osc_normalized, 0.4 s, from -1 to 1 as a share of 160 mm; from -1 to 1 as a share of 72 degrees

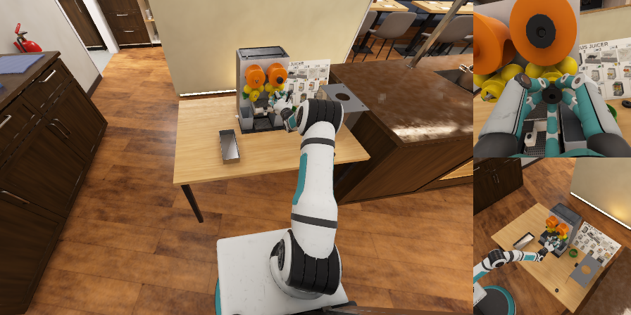R 895 -198 235, 100 1 0, 1 -47 -88, 28, tips 0 -22 146, 21 -7 146, 13 18 146, -13 18 146, -21 -7 146. Base. Head -9 52. Camera 19 174 823, 61 -9 -78, -15 -99 0

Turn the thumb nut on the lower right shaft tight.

[0.000, 0.000, 0.000, 0.006, 0.002, 0.000, 0.54, 0.000, -0.085, 0.022, 0.105, -0.044, 0.039, 0.063, 0.089, 0.035, -0.069, 0.099, 0.042, -0.110, -0.042, 0.041, 0.000, 0.000, 0.000, 0.000, 0.000]
